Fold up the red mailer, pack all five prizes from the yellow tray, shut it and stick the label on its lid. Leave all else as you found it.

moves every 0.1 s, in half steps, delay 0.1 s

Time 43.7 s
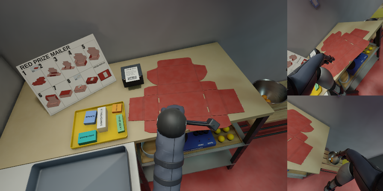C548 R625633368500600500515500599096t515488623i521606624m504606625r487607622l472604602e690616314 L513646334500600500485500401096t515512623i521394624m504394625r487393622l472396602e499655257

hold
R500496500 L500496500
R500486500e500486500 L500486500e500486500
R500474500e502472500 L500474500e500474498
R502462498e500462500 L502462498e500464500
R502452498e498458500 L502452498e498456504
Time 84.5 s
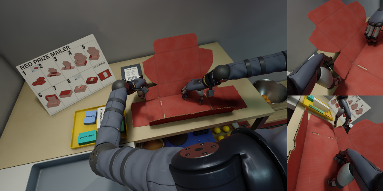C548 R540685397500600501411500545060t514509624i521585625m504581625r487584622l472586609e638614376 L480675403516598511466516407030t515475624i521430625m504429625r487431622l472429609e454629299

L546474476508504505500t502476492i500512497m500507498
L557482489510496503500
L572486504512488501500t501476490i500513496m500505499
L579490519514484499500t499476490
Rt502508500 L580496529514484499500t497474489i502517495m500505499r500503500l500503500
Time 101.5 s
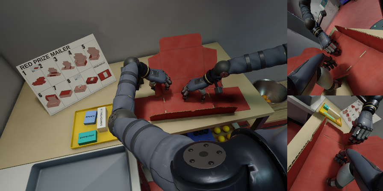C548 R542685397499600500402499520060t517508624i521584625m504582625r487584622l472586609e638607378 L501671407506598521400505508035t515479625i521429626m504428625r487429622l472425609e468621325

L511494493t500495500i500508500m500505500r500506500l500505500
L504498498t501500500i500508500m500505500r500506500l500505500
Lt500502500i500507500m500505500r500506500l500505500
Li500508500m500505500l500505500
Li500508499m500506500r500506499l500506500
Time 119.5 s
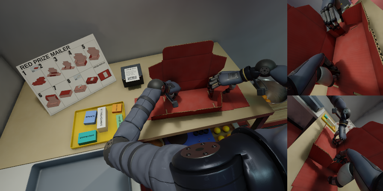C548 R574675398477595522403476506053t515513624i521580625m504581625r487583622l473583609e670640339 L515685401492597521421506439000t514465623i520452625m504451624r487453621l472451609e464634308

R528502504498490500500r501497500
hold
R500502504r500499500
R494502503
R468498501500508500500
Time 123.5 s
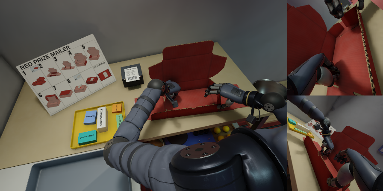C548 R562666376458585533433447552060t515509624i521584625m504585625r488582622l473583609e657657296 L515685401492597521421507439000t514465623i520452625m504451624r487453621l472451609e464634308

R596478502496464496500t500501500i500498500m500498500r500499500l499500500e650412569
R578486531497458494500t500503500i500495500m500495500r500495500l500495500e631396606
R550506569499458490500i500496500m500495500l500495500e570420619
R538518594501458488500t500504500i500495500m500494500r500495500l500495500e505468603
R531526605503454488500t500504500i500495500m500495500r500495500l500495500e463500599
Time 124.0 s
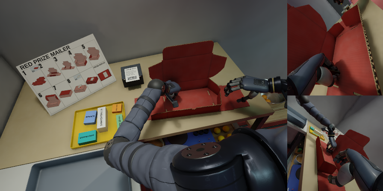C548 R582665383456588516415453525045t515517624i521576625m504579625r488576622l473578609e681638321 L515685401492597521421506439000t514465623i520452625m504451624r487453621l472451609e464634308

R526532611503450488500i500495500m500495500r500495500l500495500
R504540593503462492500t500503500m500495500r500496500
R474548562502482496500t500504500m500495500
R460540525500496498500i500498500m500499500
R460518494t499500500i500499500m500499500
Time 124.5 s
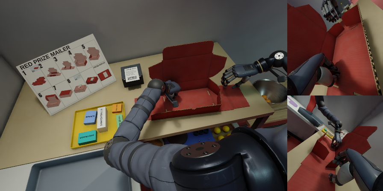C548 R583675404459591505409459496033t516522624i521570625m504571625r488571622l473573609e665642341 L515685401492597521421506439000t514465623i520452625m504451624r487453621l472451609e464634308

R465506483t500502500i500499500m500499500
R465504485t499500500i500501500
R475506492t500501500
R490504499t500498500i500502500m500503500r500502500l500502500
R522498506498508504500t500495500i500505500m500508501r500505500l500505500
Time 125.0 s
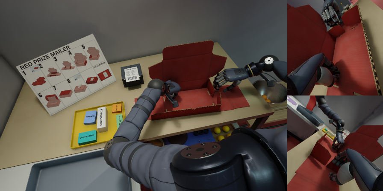C548 R575676401459591505409459496031t515524624i521570625m504569625r488571622l473573609e663643340 L515685401492597521421506439000t514465623i520452625m504451624r487453621l472451609e464634308

R557490511497518510500t500498500i500502500m500505501r500502500l500502500
R577484515497522512500t500491500i500509500m500509500r500508500l500508500
R581482515495524514500t500498500i500501500m500500499r500501500l500501500
R581480517495524514500t500491500i500509500m500507500r500509500l500508500
R581482517497524514500t500491500i500509500m500509500r500510500l500509500
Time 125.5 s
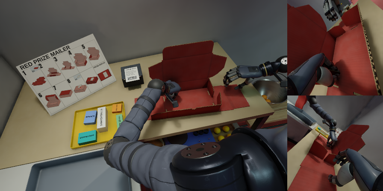C548 R593671403451587511414450514046t515517624i521577625m504577625r488577622l473579609e675641328 L515685401492597521421506439000t514465623i520452625m504451624r487453621l472451609e464634308

R555488515497516510500t500491500m500509500
R521498508498506504500
hold
hold
hold
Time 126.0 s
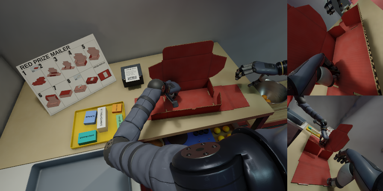C548 R602668405447584514419445523064t515507624i521586625m504586625r488587622l473589609e678640324 L515685401492597521421506439000t514465623i520452625m504451624r487453621l472451609e464634308

R498502504
L496530496t503484495i499510496m500502499r501502499
L496518498t504474489i499516492m500505497r501503498l501501500
R498510504 L498504496502500502500t505469485i498519490m500506496r501504498
R498530504 L499486490522500502500t506468485i499520490m501507496
R498548500 L500468482540500502500t505469485
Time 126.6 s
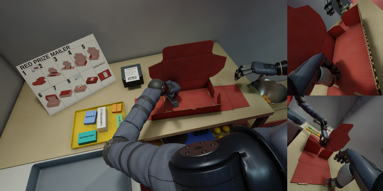C548 R602672406447584514419446523064t515507624i521586625m504587625r488587622l473589609e677641324 L515684400491596526421509440000t515464623i521452625m504452624r487452621l473452609e462635305

R494548497 L500458478550500502500l500501499
R484538499e484512501 L502464478546500504500
R474522500 L501480490526500502500
R470506499 L498500504502500500500
R474490500 L499524514476500498500
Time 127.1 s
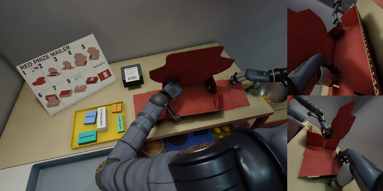C548 R597680405447584514419446523064t515507624i521586625m504587625r488587622l473589609e673645324 L515676398490585552420524445000t515464623i521452625m506452624r487453621l473452609e459637293

R482484498 L498538520458500498500
L498542522452500498500
R498498500 L500540518458500496500
L499536506476500498500
R496490496 L494536495
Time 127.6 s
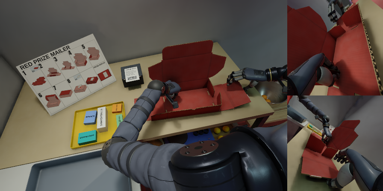C548 R595677405447584514419446523065t515506624i521586625m504587625r488587622l473589609e673644325 L515685401492597521421507439000t515464623i521452625m506452624r488454621l474453608e463633308

R489464489t501502500 L495538492
R481442482
R474438478 L495538492494500503500
R464440473
R456444470
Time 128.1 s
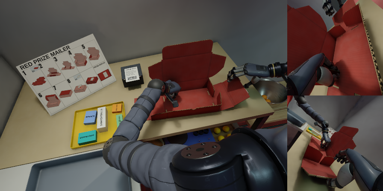C548 R589663399448584514419446523065t514506624i521586625m504587625r488587622l473589609e678640324 L515685401492597521421506439000t515464623i521452625m506452623r488454621l473453608e463633309

R450448476
R443450487t502502500
R436454494
R432464498
R428472500
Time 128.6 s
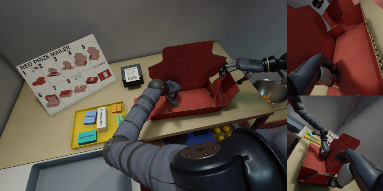C548 R574650394448584514419446523065t515507624i521586625m504587625r488587622l473589609e675639332 L515685401492597521421507439000t515464623i521452625m506452624r488454621l474453608e463633308

R424480499
R424488499t502510501 L495538493
R446498501t502511501
R486504505t502510501
R531510509t501510500
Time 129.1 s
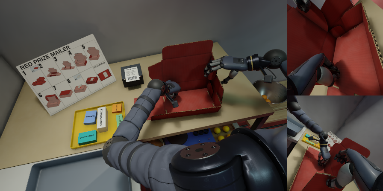C548 R560647393448584514419446523066t516506625i521586625m504587625r488587622l473589609e666643338 L515685401492597521421507439000t515464623i521452625m506452624r488454621l475453608e463633308

R563518510500502500500t501508500
R571524510
R571530512t501506500
R567538514t500503500l498499500
R569538512498494498500t500502500i500499500m500498500r500498500
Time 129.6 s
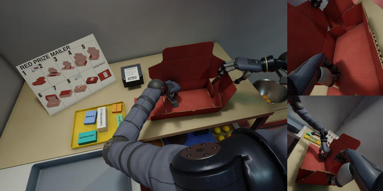C548 R579653394448584515419446523059t516513625i521586625m504587625r488587622l473589609e679637329 L515685401492597521421507439000t515464623i521452625m506452624r488454621l475453608e463633308

R583522511497478494500t499498500
R595504512497466490500t499501500i500495500m500495500r500495500l500499499
R595502512499462490500i500499500m500499500r500495500l500497499
R587510512499466490500t500509499i500496500m500499500r500495500l500497499
R569530514497478494500t500503500i500495500m500495500r500496500l499502499
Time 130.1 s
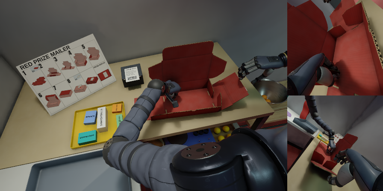C548 R604656395452588501412452500054t515515624i521583625m504583625r488581622l473582610e685630330 L515685401492597521421507439000t515464623i521452625m506452624r488454621l475453608e463633308

R547542516t500509500i500488500m500488500r500489500l499495499
R521528510498498498500t500503500i500489500m500488500r500495500l500490500
R503510506i500495500m500495500r500495500
Ri500499500r500497500l500496500
Rt500512498i499494499m500497499l500498500
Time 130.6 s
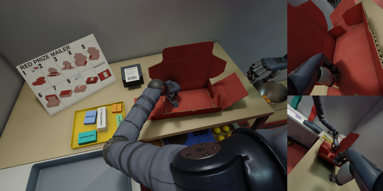C548 R611661397453588498412453497036t515521624i521572625m504573625r488573622l473573610e684631330 L515685401492597521421507439000t515464623i521452625m506452624r488454621l475453608e463633308

Rt500503500i500498500m500497500
Rt500507499i500495499m500497500
R499504506t500496501i500502500m500500501
hold
hold
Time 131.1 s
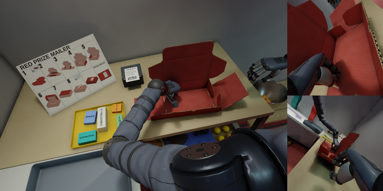C548 R611661397453588498412453497029t515525624i521569625m504570626r488571622l473573610e684631330 L515685401492597521421507439000t515464623i521452625m506452624r488454621l475453608e463633308

R472526502500500502500
R448546497t500498500i500502500m500501499r500501500l500501500
R450532500500500502500
R462504503t500495500i500504500m500504500r500504500l500504500
R460486500t500491500i500509500m500514501r500509500l500509500
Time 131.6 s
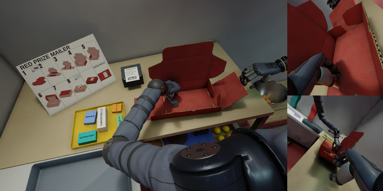C548 R602666396451587499413451497032t515522624i521571625m504567623r488572622l473574610e680635331 L515685401492597521421507439000t515464623i521452625m506452624r488454621l475453608e463633308

R452480500t500496500i500506501m499512502r500504500l500504500
R444482499t500490500i500512501m500519502r500509500l500510499
R442486499t500497500i500503500m500511501r500503500l500504500
R444492501498498498500t500489500i500509500m500516500r500510500l499510499
R442494503498496496500t500491500i500507500m500512499r500509500l500507499e477502528
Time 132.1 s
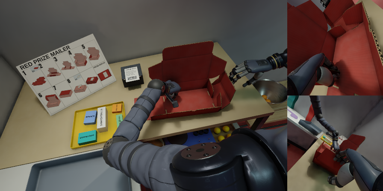C548 R589660395451587498413451497059t515512624i521583626m504589625r487583622l473586609e675637335 L515685401492597521421507439000t515464623i521452625m506452624r488454621l475453608e463633308

R440492503498496496500i500507500l500506499
R440492503498496496500
R442500501m500503500
R444508501500498496500m500501500
R442522499501498490500
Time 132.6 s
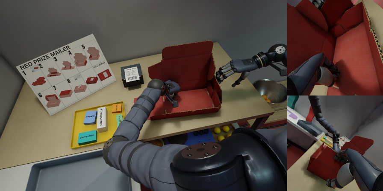C548 R575657395453588497412453494069t515504624i521588626m506588624r487590622l473592608e668639342 L514685401491597521421506439000t514465623i520453625m506453623r488454621l474453608e463633308

R434538498499500484500t500499500i500503500m498510501r500501500l500501500
R434554498498500476500i500506500m497513502
R438572499497498470500t500498500i500509499m497516501r500505499l500502499 L513536491
R457558506499500470500t500496500i500507499m497515500r500505499l499504498 Lt510468485i499510494m499508496
R484554505501502470500t501500500i500500499m498508501r500500499l499501500 L503532494496502500500t510470487
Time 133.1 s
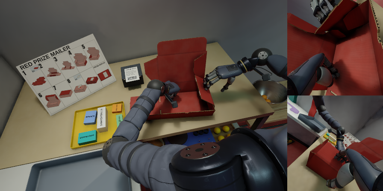C548 R563667394467594498406466493079t515502624i521594625m504597625r488593621l473592608e659640348 L514685401491597520421506439000t508461621i519464619m505449624r487453621l473453608e463633308

R500550502501500470500t500501500i500497500m498503501r500498500
R506550505501500470500i500495501m499497501 L502530496t511471487i499505497
R506542505500500478500i500493502m500494501 Lm502511496
Ri500491502m500491501
Ri500489502m501489501r499498501l500501500
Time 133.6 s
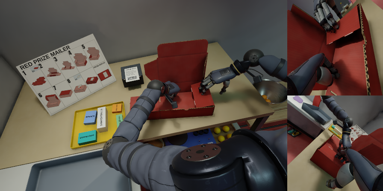C548 R563671394479598500402479493083t515503624i521598624m502602625r488593621l472592608e657639351 L514685401491597521421505439000t508460622i519466619m504449625r487452622l473453608e463633308

R506540505i500488502m501487501
R506540505i500487502m501485500 L502532496
R501518506499500494500t500497500i500493501m501495499r500502500l499504499
R502488504497500508500r500503500l499504498
R502464504496500520500t500501500i500498500m500498500r500497500l499499500
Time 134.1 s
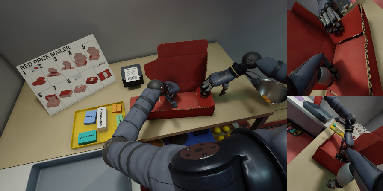C548 R563674393479598498402479493075t515501624i521590626m504590625r487593622l473594607e657640350 L514685401491597521421506439000t508460622i519466619m504449625r487452621l473453608e463633308

R507450507498500526500t500507500r500493500l500494502
R513452507498500526500t500510500i500498500
R509472507499500516500t500501500i500501500m500501500r500501500l499503499
R501494506t500495500i500504500m500504500r500506500l499506498
R493518505499502492500l499508498
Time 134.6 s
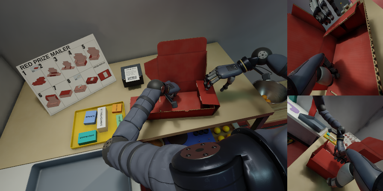C548 R564664393463593497407463493067t515507625i521588626m504589625r487588622l473589609e661640347 L514685401491597521421505439000t508460622i519466619m504449625r487452621l473453608e463633308

R490534505499500484500t500495500i500504500m500504500r500504500l499506498
R492540505502500482500
R494538503502500480500t500501500i500499500m500499500r500499500l499499501
R500542504500500478500t500506500m500496500l499498501
R504542504500500478500t501515500i500493500m500493500l499498501
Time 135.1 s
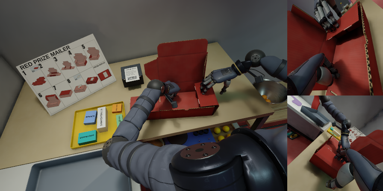C548 R563671394477597499403477493077t515503625i521594625m504595624r487592622l473594607e657639350 L514685401491597521421506439000t508460622i519466619m504449625r487452621l473453608e463633308

R506540505t501524499i499488501m500490501
R506534505497500488500t501518499i499487501m500489501r500495500l500496501
Rt499489500i500496501m500495502r500499500l500499500
R508530505t499481500i500497500
Ri500496500m500495502r500502500
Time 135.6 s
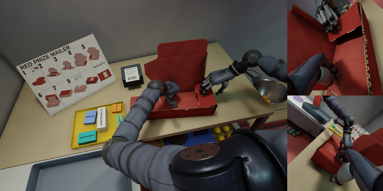C548 R563673393481598499402481493064t515515625i521594625m504594625r487590622l473591608e656639351 L514685401491597521421506440000t508460622i519466619m504449625r487452621l473453608e463633308

Rl499502499
Ri500493500m500493500l499502499
Rl499503499
Ri500494500l499504499
R502498504500500502500t500497500i500498501m500498499r500502500
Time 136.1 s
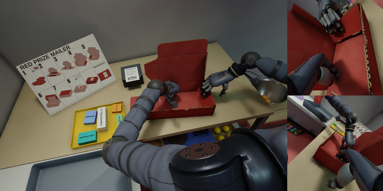C548 R563676393484599499401484493073t515503624i521591625m504590626r487591622l472595607e656639351 L514685401491597521421506440000t508460622i519466619m504449625r487452621l473453608e463633308

R502478504499500516500l500500499
R506454505498500528500t500501500i500495501m500496499r500499500l501494502
R518444506497500532500l500496501
R529446509495500530500i500497500m500498500l500496502
R545458508496500524500i500502499m500502500l499497501
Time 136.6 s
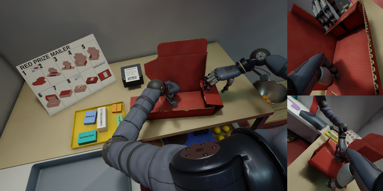C548 R566664393463593497408462493068t515503624i521586626m504587625r487591622l473590608e662640346 L514685401491597521421505440000t508460622i519466619m504449625r487452621l473453608e463633308

R563468512498500518500l499497501
R575482513499500512500i500503500m500503500l499496501
R574496508497500506500l500500501
R544502506l500502500
R508504505
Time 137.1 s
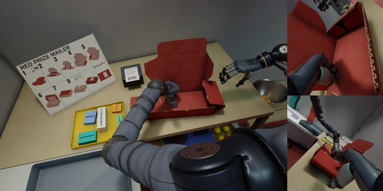C548 R583659395453588497412453494071t515504624i521590626m504590625r487591622l473588609e673637339 L514685401491597521421506440000t508460622i519466619m504449625r487453621l473453608e463633308

R474508504l500504499
R450512502500500498500
R440518501501500494500
R442520501501500490500i500501500
R446526499501500486500
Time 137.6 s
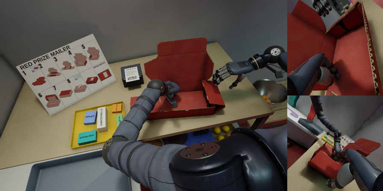C548 R571662394457590497410457493071t515504624i521590626m504590625r487590622l473591608e666639344 L514685401491597521421506440000t508460622i519466619m504449625r487453621l473453608e463633308

R452530500500500482500t500496500i500504500m500504500r500504500l499504499
R464538503500500478500
R474546504502500476500t500500501i500500499m500500501r501500500l499502499
R488550503502500474500t500502500i500498500m500498500r500498500
R502552502500500472500i500496500m500495501
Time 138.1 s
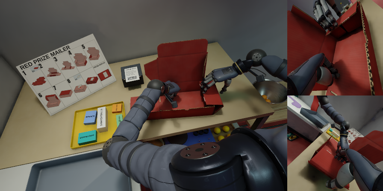C548 R562670394475597499404475493078t515502625i521594625m504595624r488592622l473593608e657639350 L514685401491597521421506440000t508460622i519466619m504449625r487453621l473453608e463633308

R508552503498500478500m500494502l499502500
R508552503497500484500i500494501m500492503r500498500
Ri500493501m500491503l499500500
Ri500492501m500490503r500497500l500498501
Ri500491501m500489503
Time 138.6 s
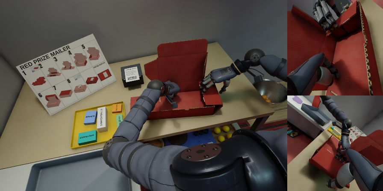C548 R563670394477597501403477492077t515503624i521595624m504596623r488592622l473592608e657639350 L514685401491597522421506440000t508460622i519466619m504449625r487452621l473453608e464633308

Ri500491502m499488504
Ri500490502m499487504
Rm499487504
Ri499490501m499486504r500501500
Ri499489501
Rm500485503l499502499
Ri500489501m500485503
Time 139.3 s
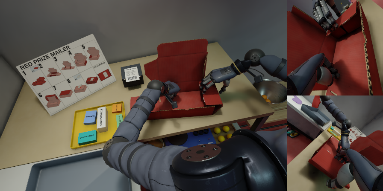C548 R562669394476597501403476492075t515503624i521592625m504594625r488591622l473592608e657639350 L514685401491597522421506440000t508460622i519466619m504449625r487452621l473453608e464633308

Rm500485503
R512552503t500498500i500492501m500487503r500502500l499503499
R512534503493500493500
R512508503491500507500t500501500m500488502r500499500
R520482506493500515500t500505500i500498500m500496500r500495500l500498501
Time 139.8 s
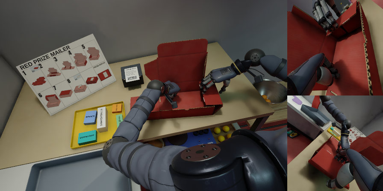C548 R562669393472596499404472493075t515502624i521591626m503593627r487593622l473592608e659640349 L514685401491597521421506440000t508460622i519466619m504449625r487452621l473453608e463633308

R532460507496500522500t501513500i500498500m501498498
R545454508498500522500t500501500i500504499r500499500l499500500
R561464509497500516500t500497500r500502500e548482478
R571480510497500512500e550480476
R575492511l499502499
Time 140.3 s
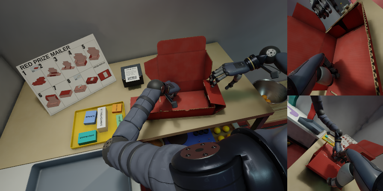C548 R574659394455589497411455494069t515506624i521589625m504589625r488590622l472591608e670637342 L514685401491597521421506440000t508460622i519466619m504449625r487452621l473453608e463633308

R553500509500500502500
Rl501500500
R480508502
R452514502498500498500
R440518501499500494500l500499500
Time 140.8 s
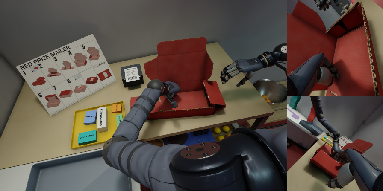C548 R581659395453588497412453494071t515504624i521590625m504590625r488590622l473593608e673636340 L514685401491597521421506440000t508460622i519466619m504449625r487452621l473453608e463633308

R442520501501500490500t500499500m500501500l499500500
R446524499501500486500
R450528500501500484500t500498500i500502500m500502500r500502500l500499500
R460538500502500480500t500496500i500504500m500504500r500504500l500502499
R472546502500500476500t500499500i500501500m499500500r500501500l501500500
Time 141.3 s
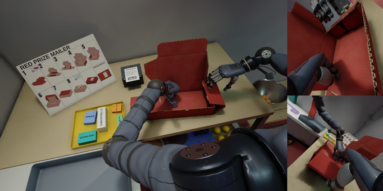C548 R565665394464593497407464493073t515503624i521591625m504591625r487591622l473590608e661639348 L514685401491597521421506440000t508460622i519466619m504449625r487453621l473453608e463633308

R486548503500500474500i500499500m500499500r500499500
R498548504502500472500t500502500l500501500
R504534504502500482500t500501500l499499501
Rl499498501
R504510504498502498500
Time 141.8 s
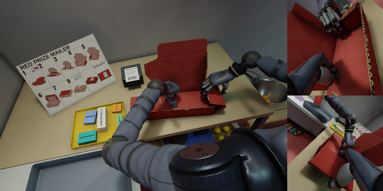C548 R563675393483599499402483493073t515503624i521591625m504591625r488591622l473596607e657639351 L514685401491597521421506440000t508460622i519466619m504449625r487452621l473453608e463633308

Rl499496502
R504508504498500498500l499495502
R504510504t500501500i500499500m500499500r500499500l499498501
R512524505497500494500t500505500i500497500l499500500
R522540506497502488500t500508500i500496500m500498500r500495500
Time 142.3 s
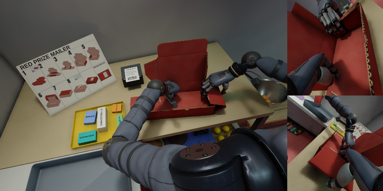C548 R564676393485599500401485492073t515503624i521591625m504591625r488591622l472596607e657639351 L514685401491597521421506440000t508460622i519466619m504449625r487452621l473453608e463633308

R499538506499502488500t500509501i500496501m500498500r500494500l500499500
R469532507499500490500t500511500i500495500m500496500r500494500
R465520505499500494500t500514500i500495500r500496500
R476512502498502500500t499519501m500497500l500498501
R482512502498504504500t498521501i500497500l499498501
